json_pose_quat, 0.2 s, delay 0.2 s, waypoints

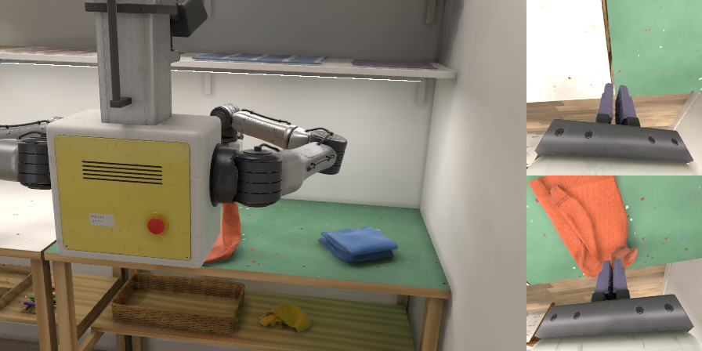R 514 -67 998, 0 0 -100, -3 -100 0, 3. L 471 426 940, 0 0 -100, -26 -97 0, 8. Base. Camera -984 -388 1456, 95 13 -29, 14 -99 3
{"right": {"position": [0.514, -0.067, 0.998], "rotation": [0.001, 1.000, -0.013, 0.001], "gripper": 0.003}, "left": {"position": [0.471, 0.426, 0.940], "rotation": [0.001, 0.991, -0.132, 0.000], "gripper": 0.008}, "base": [0.000, 0.000, 0.000]}

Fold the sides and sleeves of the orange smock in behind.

{"right": {"position": [0.502, -0.001, 0.981], "rotation": [0.002, 0.997, -0.077, 0.001], "gripper": 0.000}, "left": {"position": [0.471, 0.425, 0.939], "rotation": [-0.001, 0.991, -0.133, 0.000], "gripper": 0.009}}
